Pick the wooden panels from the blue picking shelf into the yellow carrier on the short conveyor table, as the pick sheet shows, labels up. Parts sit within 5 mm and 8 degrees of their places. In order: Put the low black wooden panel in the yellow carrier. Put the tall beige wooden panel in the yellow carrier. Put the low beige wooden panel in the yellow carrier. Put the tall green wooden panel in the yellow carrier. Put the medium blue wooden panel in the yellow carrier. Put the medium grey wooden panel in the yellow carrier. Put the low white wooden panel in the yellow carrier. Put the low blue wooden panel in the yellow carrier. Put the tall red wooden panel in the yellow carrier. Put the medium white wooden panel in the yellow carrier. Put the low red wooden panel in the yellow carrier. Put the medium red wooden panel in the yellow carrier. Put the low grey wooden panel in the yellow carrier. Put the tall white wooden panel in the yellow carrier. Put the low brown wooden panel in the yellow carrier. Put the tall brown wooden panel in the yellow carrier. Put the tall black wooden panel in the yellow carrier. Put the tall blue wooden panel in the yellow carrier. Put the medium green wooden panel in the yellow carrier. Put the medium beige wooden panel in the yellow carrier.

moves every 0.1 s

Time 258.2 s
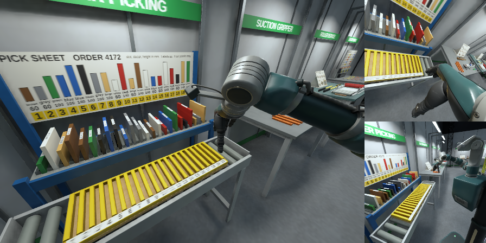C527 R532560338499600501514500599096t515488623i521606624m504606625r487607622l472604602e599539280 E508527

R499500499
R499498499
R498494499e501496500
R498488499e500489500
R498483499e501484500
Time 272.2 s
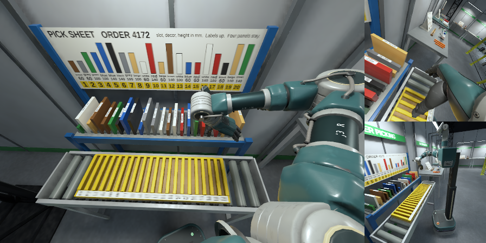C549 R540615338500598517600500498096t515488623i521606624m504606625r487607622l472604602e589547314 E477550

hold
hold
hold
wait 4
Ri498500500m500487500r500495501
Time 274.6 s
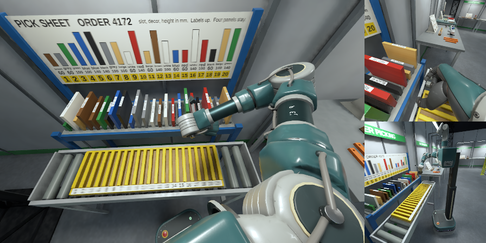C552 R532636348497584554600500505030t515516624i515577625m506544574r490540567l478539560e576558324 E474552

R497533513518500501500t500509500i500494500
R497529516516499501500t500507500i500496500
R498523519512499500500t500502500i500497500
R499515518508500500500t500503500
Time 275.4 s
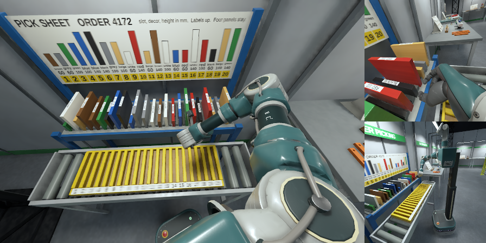C552 R531650361496567574600499505012t516528624i516566625m506544574r490540566l479539559e566568327 E474552

hold
hold
R499501504500500501500
R497503509
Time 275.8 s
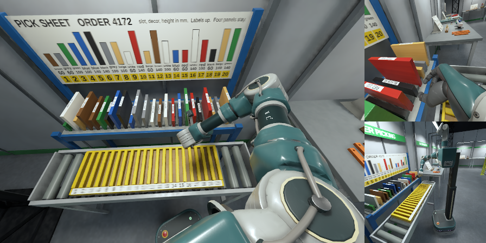C552 R531650362496567574600500506013t515527624i515567625m506544575r490540566l479539560e566568327 E474552

R497505512500500501500
R497505512500500501500
R498504512
R498503512
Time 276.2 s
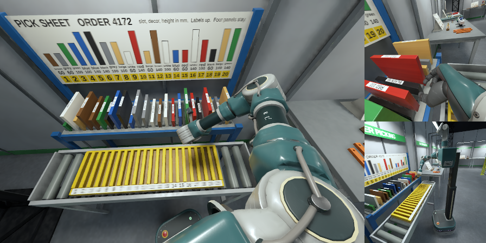C552 R530652367495567574600501505014t515527624i515567625m506544575r490540566l479539560e565568328 E474552

R499503509
R499502507
hold
hold
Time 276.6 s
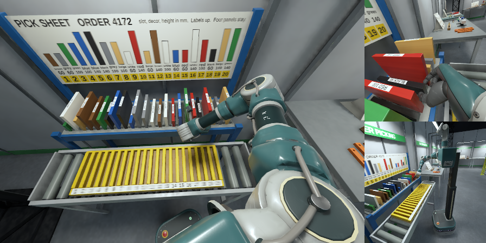C552 R529654371495567574600501505014t515527624i515567625m506544575r490540566l479539560e564569328 E474552

hold
R500499499t500504500i500497500
hold
hold
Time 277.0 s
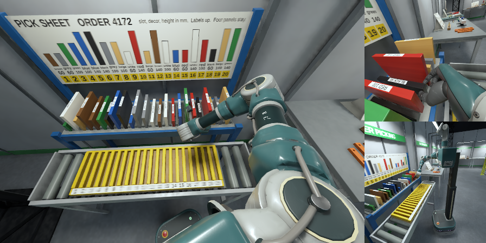C552 R530654371495567574600501505009t515530624i515564625m506543575r490540566l479539560e564569328 E474552

Rt500503500i500497500
hold
Rt501514496i502486496m500500498r500501498l500500498
Rt503527489i505473488m500500497r500500497
Rt505535483i507466482m500500497l501500497
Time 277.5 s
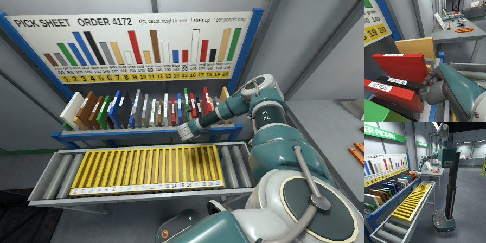C552 R530654371495567574600501505003t515534623i516561624m506544572r490540564l479539558e564569328 E474552

Rt504533484i506468483m500500497r500500497
Rt504532485i506469484m500500497r500500497l501500497
Rt504530486i506470485m500500497
R499498499t503527488i504473487m500500497r500500497l500500498
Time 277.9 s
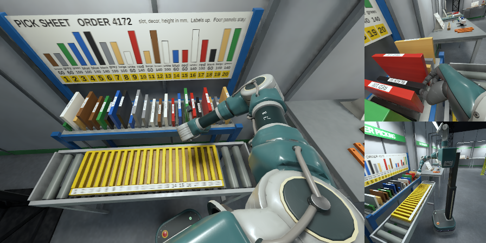C552 R530654371495567574600501505003t515534623i516561624m506544569r490540561l479539555e564569328 E474552

R500498494499500500500t503523490i504477490m500500497l500500498
R501499486497500500500t502520492i503480492m500500497r500501497l500500498
R501499477494500500500t502518493i502481493m500500497l500501498
R501498470489500499500t502517494i503483494m500500497r500501498
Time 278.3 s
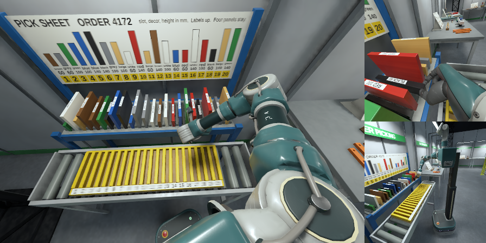C552 R530653365495571570600502505003t515534623i515561625m507544565r490541558l479540552e565568327 E474552

R502497466485500499500t502516495i503484494l500501499
R502497465483500499500t502515495m500501498r499501499l500501499
R501498467483500499500e509491498
R501499470484500499500r499501499l500501499e508493498
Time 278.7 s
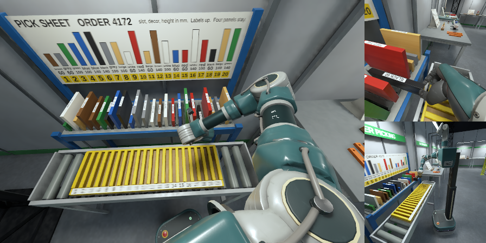C552 R531653351496586552600502505004t515534624i516561625m507545563r490541557l478541551e569565326 E474552

R501499475487499499500t502519493i503482493r500501499e506495498
R501499480490500500500t502521492i503480492e506496498
R500499487494500500500t502522491i503478491r500501499
Rt502523491
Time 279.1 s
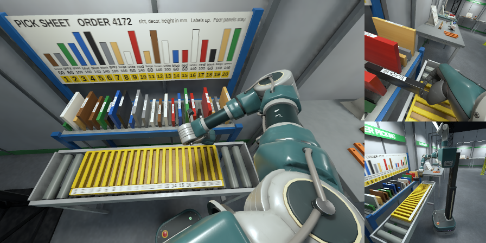C552 R531653344496591541600502506004t515534623i515561624m507545563r490542556l478542551e571564326 E474552

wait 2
Rt501512496i502489496
Rt501500500i500499500
Rt500499500i500501500
Rt500498500i500501500
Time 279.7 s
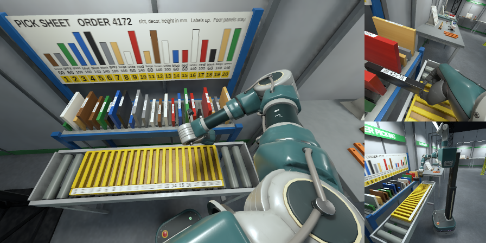C552 R531653344496591541600502506007t515532624i515563625m507545563r490543556l478542551e571564326 E474552

Rt500498500i500502500
R500499498t500498500i500502500
R500499498i500502500
Rt500497500m500500502r500499502l500499501
Rt500497500i500502500m500500506r500498506l501497503
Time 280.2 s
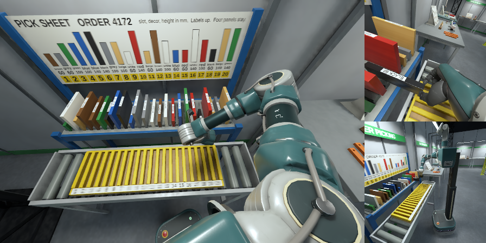C552 R531653344496591541600502506011t515529624i515565625m507545564r490542557l478541551e571564326 E474552

Rr500499505l501498505
Rm500499507r500499503
Rt500499501r500500502l500500502
R499499506497500500500i499501501m500499504r500500502l500501503
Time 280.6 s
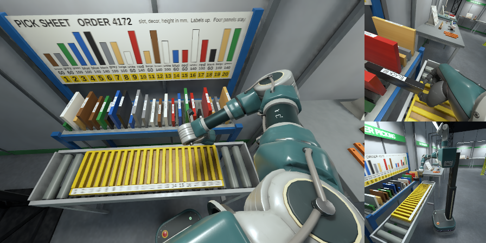C552 R531653344496591541600502506013t515527624i515567625m507543571r490541561l478539556e571564326 E474552

R499500518492500499500r500500502
R498500531489500499500m500500502r500500502l500500503
R497500538489500499500i500499500r500500502
R497500539492500499500r500500502
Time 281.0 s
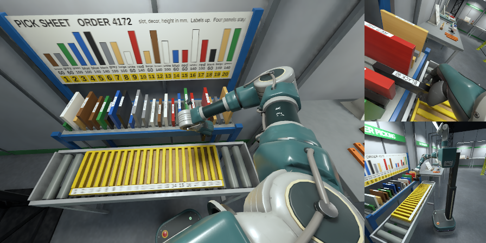C552 R530654356497596527600501505014t515526625i515568626m507543573r490541564l478539559e570561327 E474552

R497500535495500500500r500500502
R498500528497500500500l501500501
R499499520498500500500
R499499512499500500500
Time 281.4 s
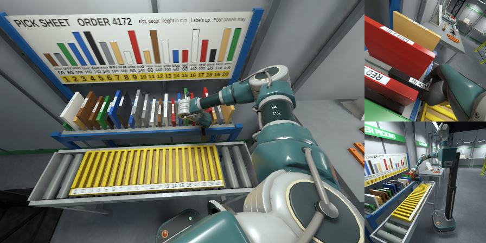C552 R530654367497597522600502505014t515526625i515567626m507543574r490541566l479539560e567561328 E474552

hold
hold
hold
Rt500506500i500493500
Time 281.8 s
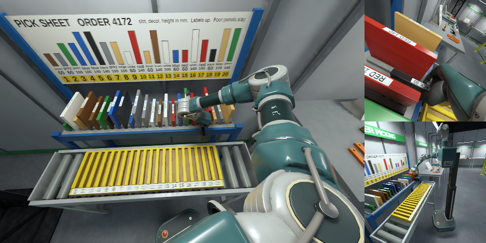C552 R530654368497597522600502505014t515527625i515567626m507543574r490541566l479539560e566561328 E474552

hold
R500499499t500506500i501493500
Rt500506500i501493500
Rt501508497i502491497
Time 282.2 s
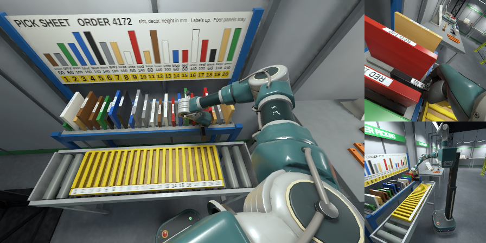C552 R530654368497597522600502505006t515531625i515561627m507543574r490541566l479539560e566561328 E474552

Rt503523491i504477490m500500498r500500498l500500498
Rt505536482i507465480m500500497r500500497
Rt506540479i508463478l501500497
R499492497m500500497r500500497l501500497
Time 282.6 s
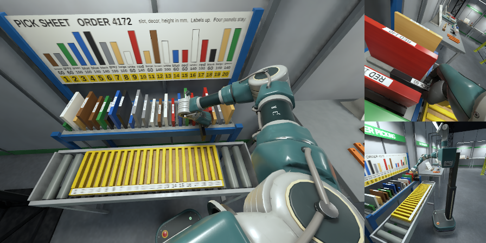C552 R530654368497597522600502505003t515533624i516559625m507544571r490541563l479539557e566561328 E474552

R499481495t505539480i508463478m500500497r500500497
R500473486499500500500m500500497l500500498
R501474471m500500497r500500497l500500498
R502481456498500499500e516489494
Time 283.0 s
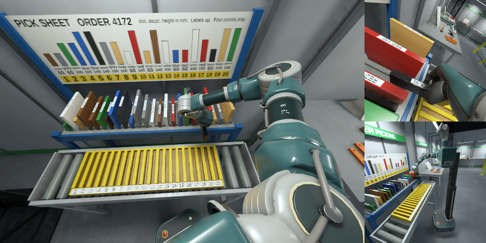C552 R530645360497598521600502505003t515533624i516559625m507544567r490540560l479540554e571557326 E474552

R502489447497500499500m500500497r500501497l500501498
R502497444496500499500
R501503444496500499500m500500497r500501498l500501498
R500513447496500499500
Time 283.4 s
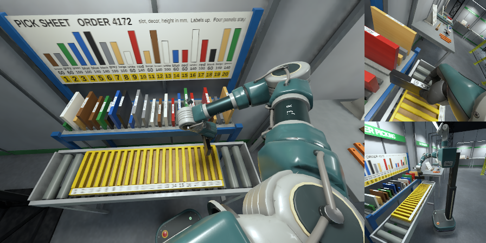C552 R531644339498599517600501506003t515533624i516559625m507544564r490541557l479541552e575557325 E474552

R499526454497500499500
R497537463497500499500t506538480m500501499r499501499l500501499
R496542470e482524505
R496539476498500500500
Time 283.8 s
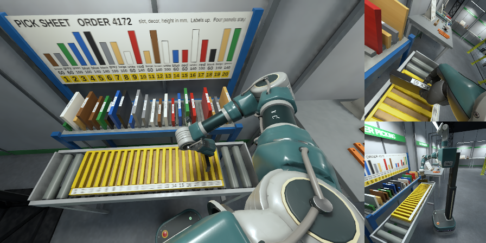C552 R530659325500599514600500506004t515533624i516559625m507545563r490542556l478542551e569566326 E474552

R497533480
R498526485
R498519488
R498511493499500500500
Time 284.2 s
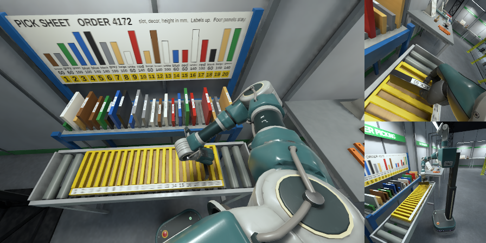C552 R529670319500599513600500506004t515533624i516559625m507545563r490542556l478542551e564573327 E474552

R499504496
hold
hold
hold
R498505498500502500500
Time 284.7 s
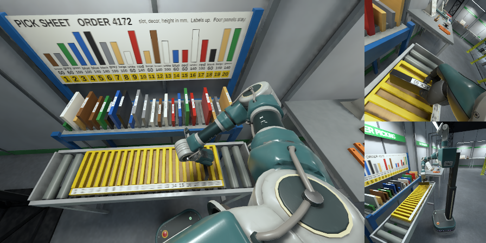C552 R529670319500599512600500506004t515534624i516559625m507545563r490542556l478542551e564574327 E474552

R497511498500503499500
R497514498
R498514499
R500514499
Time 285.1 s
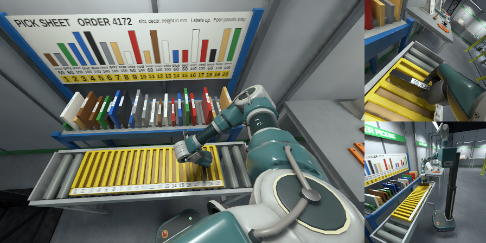C552 R529676319501599511600499503004t515533624i516559625m507545563r490542556l478542551e561578326 E474552

R500513501
R499510504
R499507508
R499505510
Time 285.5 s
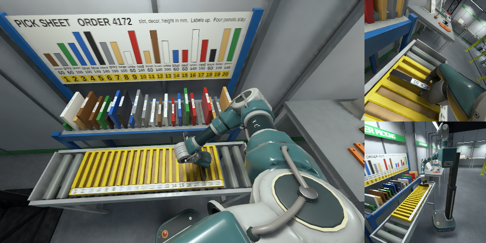C552 R529681321501599511600499503004t515533624i516559625m507545563r490542556l478542551e560580326 E474552

R499503510
R499503505502501500500
R499504500504500500500
R500508495506500500500
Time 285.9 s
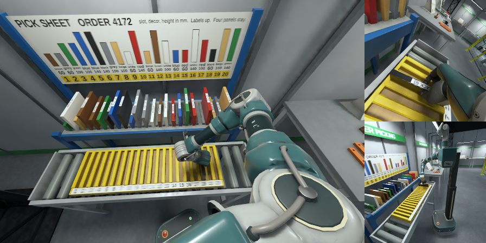C552 R529682323501599513600499502004t514534624i516559625m507545563r490542556l478542551e559581327 E474552

R500509493506500501500
R500506494
hold
hold
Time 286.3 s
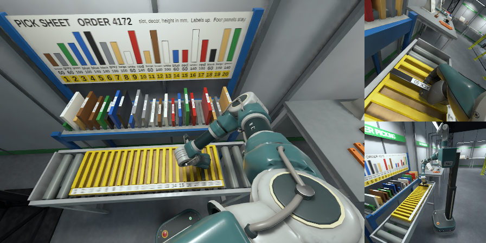C552 R529685321500598518600500502004t515533624i516559625m507545563r490542556l478542551e558583325 E474552

hold
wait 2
Rt507538480r500501499
R500500499
hold
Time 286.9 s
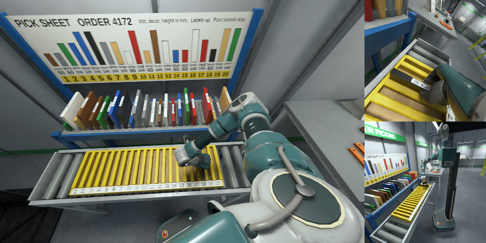C552 R529685321500598518600500502004t515533624i516559625m507545563r490543556l478542551e558583325 E474552

hold
hold
R500500499501500499500t503521493i503479492
Rt499500500i500499500
Rt500499500i500501500
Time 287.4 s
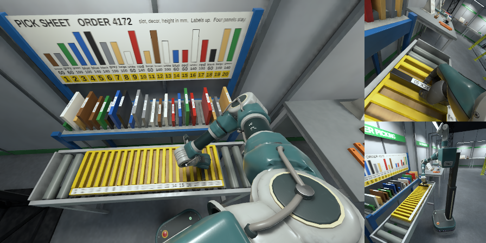C552 R529685321501598519600499502006t515532625i515560626m507545563r490543556l478542551e558584325 E474552

Rt500499500i500501500
Rt500499499i500502499
Rt501498499i500502499
Rt501494499i500507499m500500502r500499504l501498502
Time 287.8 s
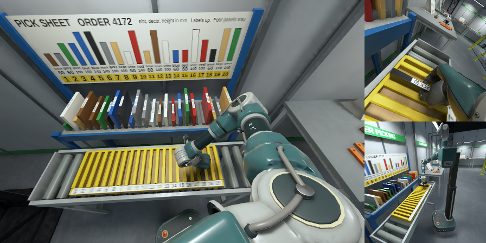C552 R529685321501598519600499502009t515529624i515563625m507545563r490543556l478542551e557584325 E474552

Rt500494500i499505500m499499507l501497503
Rt500497501m499500505r500498507l500498505
Rm500499504l500499504
Rm500500502r500500504
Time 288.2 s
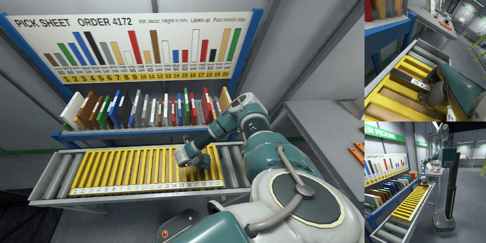C552 R529685321501598519600499502016t515525625i515568625m506544569r490541563l478539556e557584325 E474552

Rm500500502r500500502l501500502
R500491499m500500502r500500502l501500502
R500479499i500499500m500500502e507485504
R502466504499500501500m500500502r500500502l500500502e514474505
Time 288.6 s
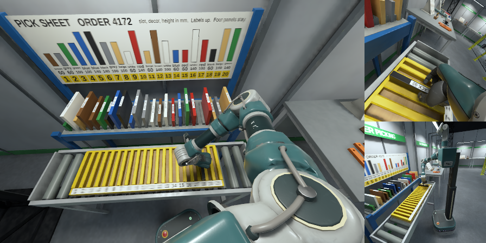C552 R529680321501598519600499502015t515526625i515568625m507543571r490541565l479539558e559581326 E474552

R507459514m500500502r500499501e523468503
R513456523499500500500m500500502
R517458529498500500500m500500502
R518459532498499500500m500500502
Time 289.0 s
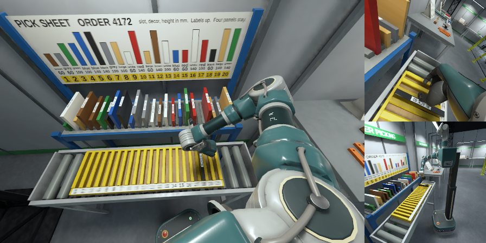C552 R534663331500599516600500503015t515526625i515567625m507543573r490540566l478539559e569568326 E474552

R518459533498499500500
R517459533
R517459533499500500500
R517460533498500501500
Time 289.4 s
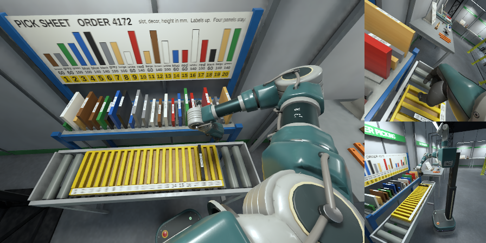C552 R542646345499599514600501504015t515526625i515567625m507543574r490540566l478539559e581557321 E474552

R518460533
R518460534499499500500
R518460534499499500500
R520465537499499500500
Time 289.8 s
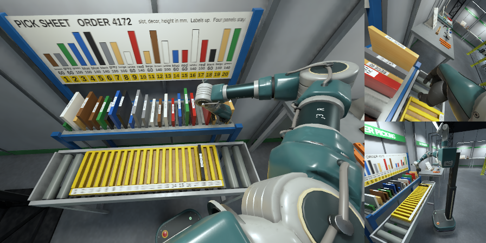C552 R549630359497599511600502505015t515526625i515567625m507543574r490540566l478539559e589551316 E474552

R522473540499500500500e504488496
R524484544e497492502
R525493547
R525499546
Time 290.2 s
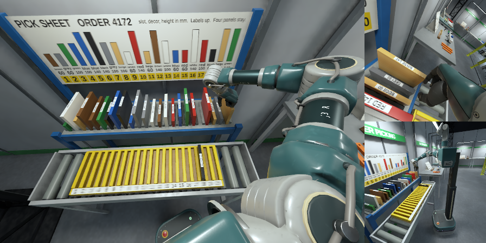C552 R559625378497599510600502505015t515526625i515567625m507543574r490540566l478539559e589548316 E474552

R524501543
R521501538
R518501532
R513502524
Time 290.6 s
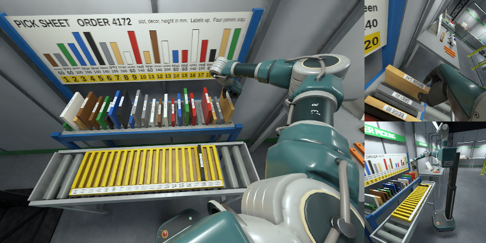C552 R568626393497599510600502505015t515526625i515567625m507543574r490540566l478539559e584549319 E474552

R509505518
R506509511
R503512504
R500514499
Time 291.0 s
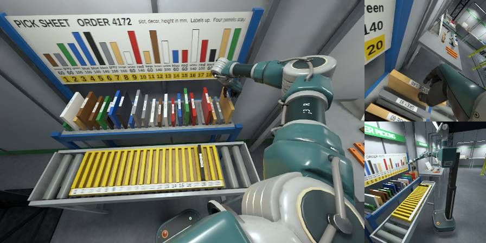C552 R570630397497599510600502505015t515526625i515567625m507543574r490540566l478539559e581551321 E474552

R499514497
R499512498
R499508499
R499505498
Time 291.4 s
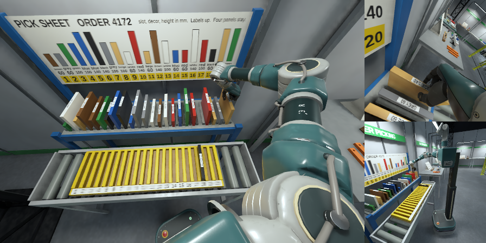C552 R570634397498599511600502505015t515526625i515567625m507543574r490540566l478539559e580553322 E474552

R499501498
hold
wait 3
R499498498
hold
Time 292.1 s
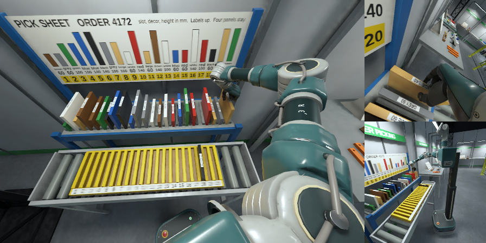C552 R570634397498599511600502505015t515526625i515567625m507543574r490540566l478539559e580553322 E474552

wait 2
Rt500506500i501495500
hold
Rt499506500
Rt499506500i500495500
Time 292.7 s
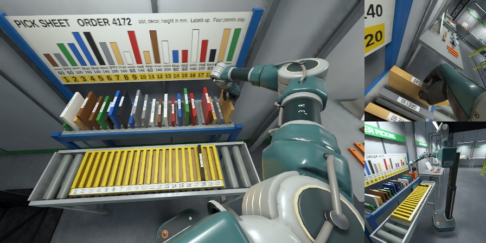C552 R570634397498599511600502505007t515531625i516563625m507543574r490540566l478539559e580553322 E474552

Rt500505500i500495500
Rt500502499i500499499
Rt502515494i503485494m500500499r500500499l501500499
Rt503530487i505472487m500500497r500500497l501500497
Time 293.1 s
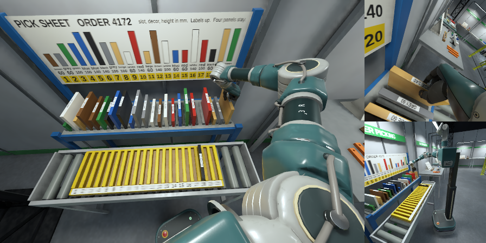C552 R570634397498599511600502505005t515533625i516562625m507543574r490540566l479539559e580553322 E474552

Rt505539480i507463480
Rt505537481m500500497r500500497
R499492497m500500497r500500497l501501497
R499480495m500500497
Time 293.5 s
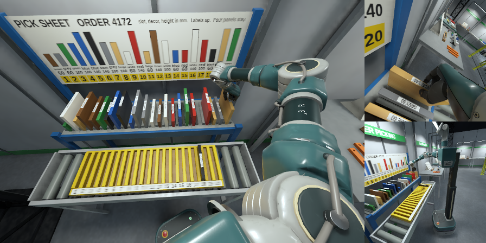C552 R570634397498599511600502505002t515535624i516561625m507543570r490540562l479539556e580553322 E474552

R500472486m500500497r500500497
R501472471499500500500m500500497r500501497l500500498
R502480456
R502489447498500499500m500500497r500501497l500500498
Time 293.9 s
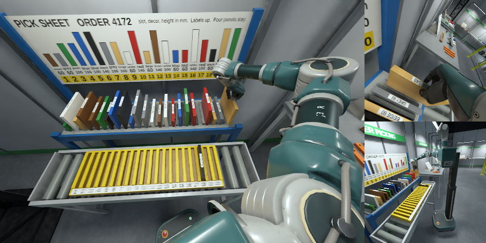C552 R570624387498599510600502505002t515535624i516561625m507543567r490540559l479540553e589549315 E474552

R502496443498500499500
R502498442497500500500
R502498442497500500500m500501498r500501499l500501499
R502498442
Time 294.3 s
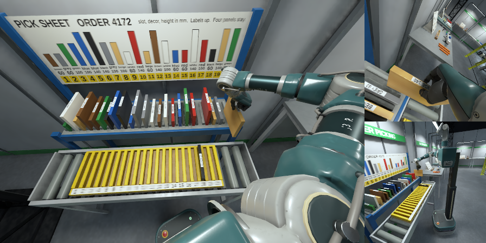C552 R571623365498600508600501505002t515535624i516561625m507544564r490541557l479540552e602551304 E474552

R501499442498500499500
R501499442497500500500m500501499r499501499l500501499
R495503445497500500500
R484510450497500500500
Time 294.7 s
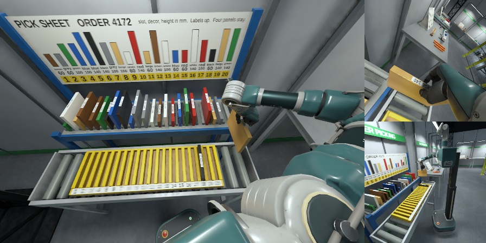C552 R571624343499600505600501505003t515535624i516561625m507545563r490542556l478541551e610554293 E474552

R471519459497500499500
R461525470
R455529478498500500500
R454529481498500500500e461501546
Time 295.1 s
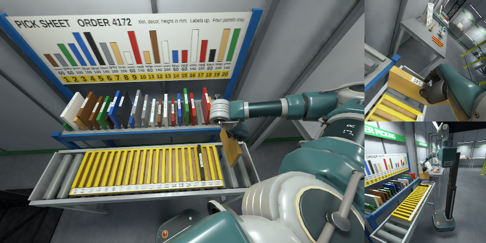C552 R558633330500600503600500505003t515535624i516561625m507545563r490542556l478542551e602554303 E474552

R457528481498500500500
R461525482
R467524482498500500500
R476522484
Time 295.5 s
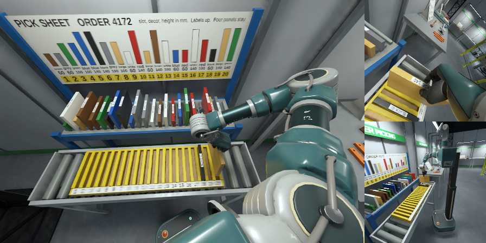C552 R542645323500600501600500505003t515535624i516561625m507545563r490542556l478542551e585557319 E474552

R486519486
R494514489
R499508493
R500503496
